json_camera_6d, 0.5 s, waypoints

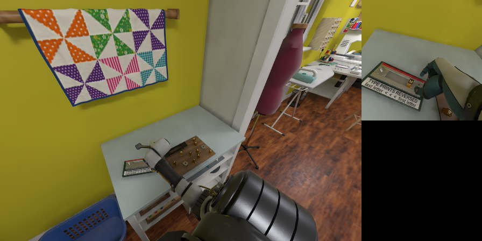R -179 208 831, -29 77 56, -18 -62 76, 20, tips 15 22 125, 15 71 125, 7 43 68, -10 42 60, -22 41 54. Base. Head -50 39. Camera 771, 0 -78 -63
{"arm": {"position": [-0.179, 0.208, 0.831], "rotation": [-0.939, -0.120, -0.322, -0.181, -0.622, 0.762], "gripper": 0.020, "thumb": [0.015, 0.022, 0.125], "index": [0.015, 0.071, 0.125], "middle": [0.007, 0.043, 0.068], "ring": [-0.010, 0.042, 0.060], "little": [-0.022, 0.041, 0.054]}, "base": [0.000, 0.000, 0.000], "head": [-0.865, 0.674]}

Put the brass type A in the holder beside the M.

{"arm": {"position": [0.008, 0.173, 0.872], "rotation": [-0.971, 0.219, -0.093, -0.212, -0.615, 0.760], "gripper": 0.019, "thumb": [0.016, 0.022, 0.125], "index": [0.015, 0.072, 0.125], "middle": [0.007, 0.043, 0.074], "ring": [-0.010, 0.040, 0.065], "little": [-0.022, 0.040, 0.058]}, "base": [0.000, 0.000, 0.000], "head": [-0.864, 0.674]}
